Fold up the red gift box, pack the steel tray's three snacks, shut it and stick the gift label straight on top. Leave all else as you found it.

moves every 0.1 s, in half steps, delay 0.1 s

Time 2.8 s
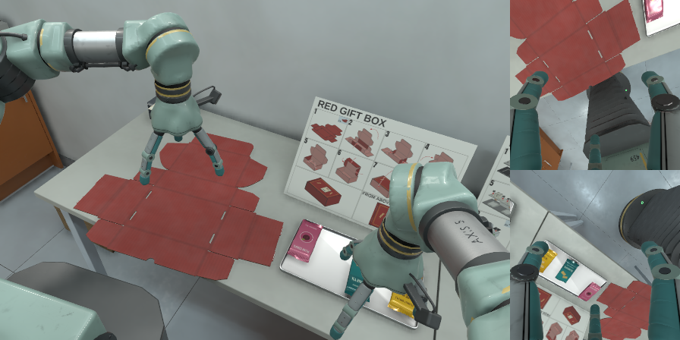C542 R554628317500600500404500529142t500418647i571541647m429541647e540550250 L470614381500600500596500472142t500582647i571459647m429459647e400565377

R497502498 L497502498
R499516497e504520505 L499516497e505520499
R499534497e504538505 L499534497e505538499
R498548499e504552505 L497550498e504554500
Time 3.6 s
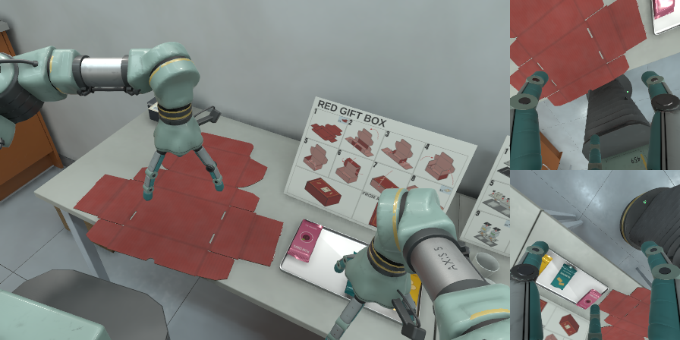C542 R553640318500600500404500529142t500418647i571541647m429541647e540561251 L470626381500600500596500471142t500582647i571459647m429459647e400576377

Le505516496
hold
hold
hold
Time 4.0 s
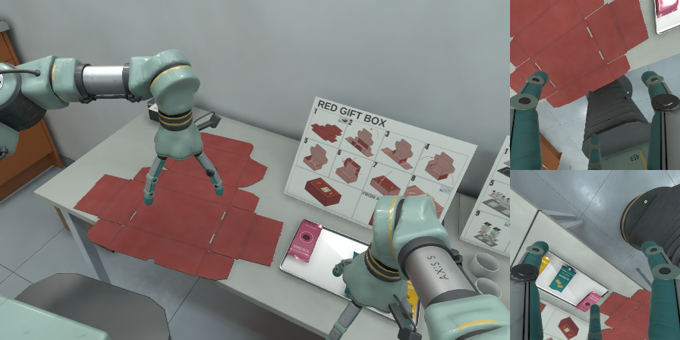C542 R553642318500600500404500529142t500418647i571541647m429541647e539565250 L470628381500600500596500472142t500582647i571459647m429459647e400580377

hold
hold
E512500
E538501
E572502
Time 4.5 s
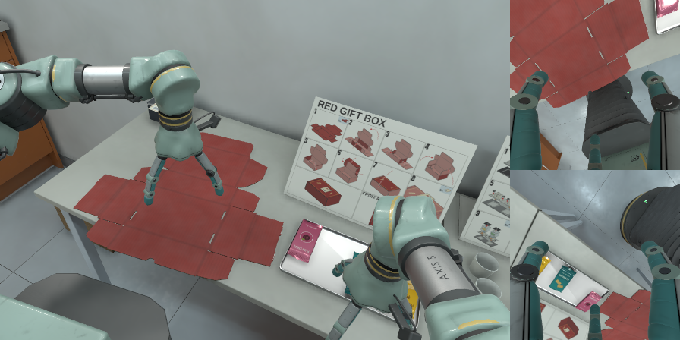C542 R553642318500600500404500529142t500418647i571541647m429541647e540565251 L470628381500600500596500472142t500582647i571459647m429459647e400580377

E602504
E619504
E620504
E602503
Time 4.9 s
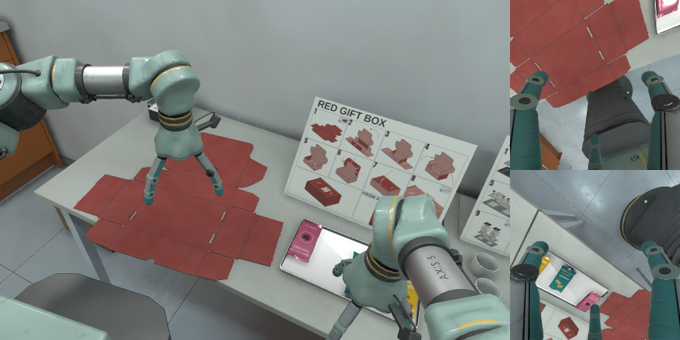C542 R553642318500600500404500529142t500418647i571541647m429541647e540565251 L470629381500600500596500472142t500582647i571459647m429459647e400580377

E569502
hold
hold
hold
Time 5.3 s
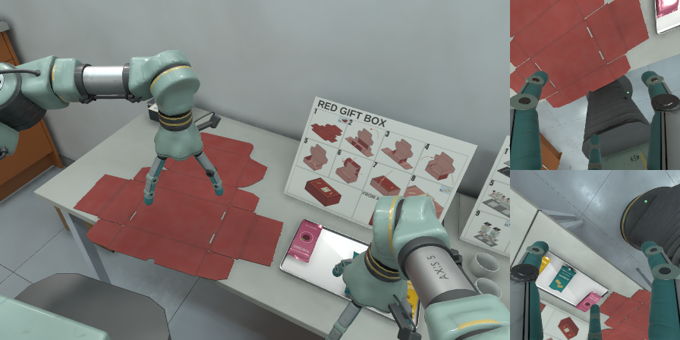C542 R553642318500600500404500529142t500418647i571541647m429541647e540565251 L470628381500600500596500472142t500582647i571459647m429459647e400580377

hold
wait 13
R499496496
R500496494502498501500
R503496489505496503500e512518484
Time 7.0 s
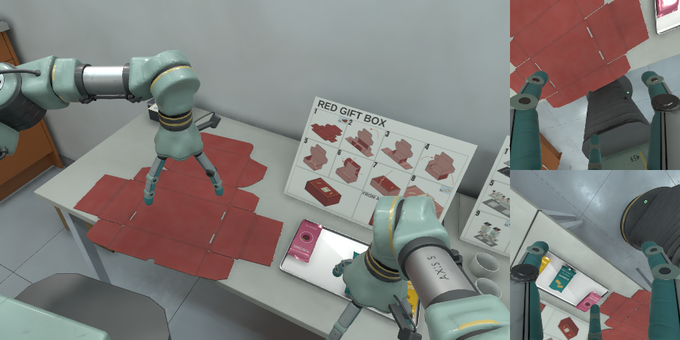C542 R554642317500600500404500529142t500418647i571541647m429541647e540565250 L470629381500600500596500472142t500582647i571459647m429459647e400580377

R504496486506494505500e516526476
R507496483506492506500e518532471
R507496481508490506500e520538469
R507498481511488507500e522544464
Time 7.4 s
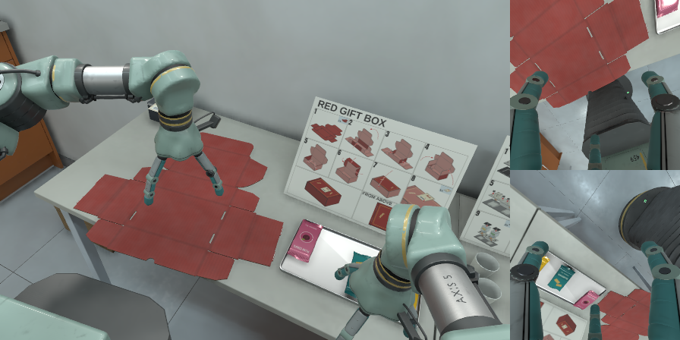C542 R555642315496600504403495524142t500418647i571541647m429541647e541569246 L470629381500600500596500472142t500582647i571459647m429459647e400580377

R507500481511484507500e524552463
R507504481511482509500e527560465
R505506484514478510500e529570466
R503508489516476510500e532576469
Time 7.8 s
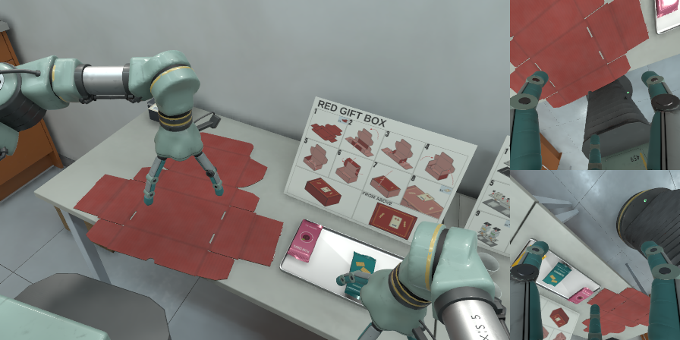C542 R556643312490599510402489514142t500418647i571541647m429541647e545578238 L470629381500600500596500472142t500582647i571459647m429459647e400580377

R498508494516472510500e534582475
R496510499517470509500e535586485
R492510507517466509500e536588495
R490510514519462509500e538590507
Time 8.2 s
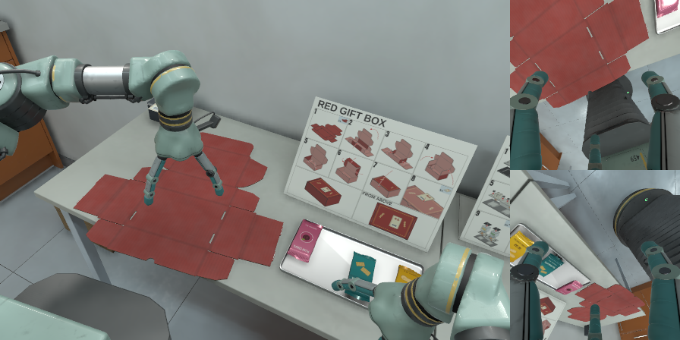C542 R556645311481596519402481494142t500418647i571541647m429541647e551593232 L470629381500600500596500472142t500582647i571459647m429459647e400580377

R486506521519458509500e539592519
R482502531521456506500e539588532
R478498538522454504500e539584545
R474492544521452502500e536572556
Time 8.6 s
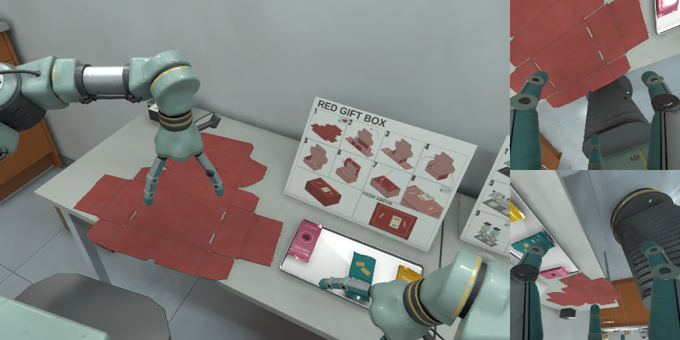C542 R554646316470592524408479466142t500418647i571541647m429541647e558609234 L470629381500600500596500472142t500582647i571459647m429459647e400580377

R470484547521450500500e535562567
R466484554518452497500e533552582
R463496570511458496500e531544601
R456516589501466498500e529534621 Le504500499
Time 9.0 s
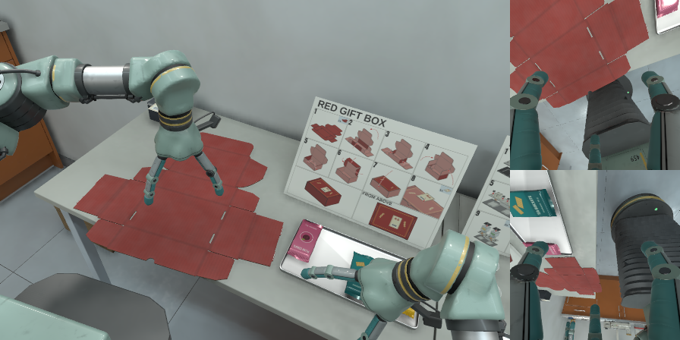C542 R548644326462589525424486437142t500418647i571541647m429541647e564621246 L470629381500600500596500472142t500582647i571459647m429459647e400580377

R451526599493474496500e520524634
R447524600488478489500e513506638 L498498499e503500497
R445518592489480485500e503490633 Le506502498
R445508586490480480500e494480625
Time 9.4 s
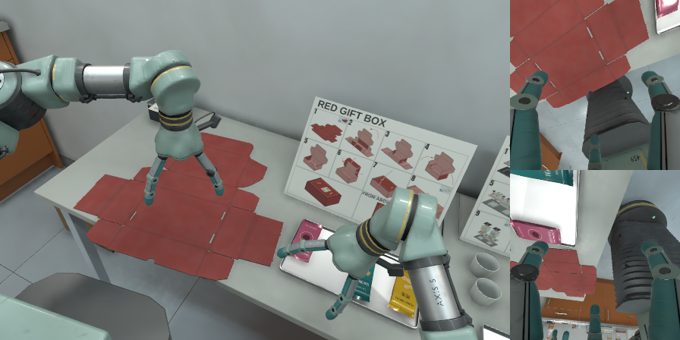C542 R540649343462592514435485425142t500418647i571541647m429541647e568626269 L470629381500600500596500472142t500582647i571459647m429459647e400579377

R446500577491482478500e487468615
R452496569490484476500e480458606
R457492559492488473500e476454593
R461488552494490473500e473454583
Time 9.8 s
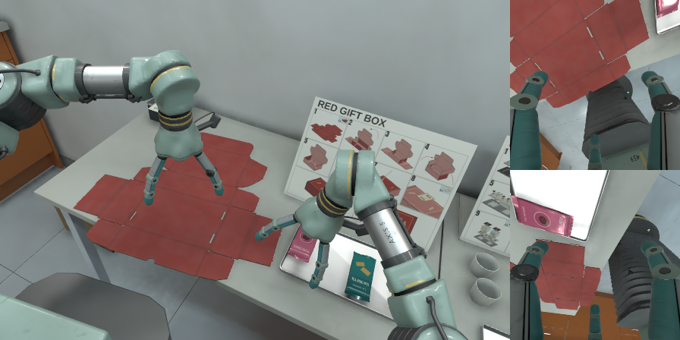C542 R531650357475597504442489419142t500418647i571541647m429541647e566620291 L470629381500600500596500472142t500582647i571459647m429459647e400579377

R465486544496492474500e472458573
R472484538497492476500e473458561
R478484530497494478500e473460550
R482486522499496482500e478464536
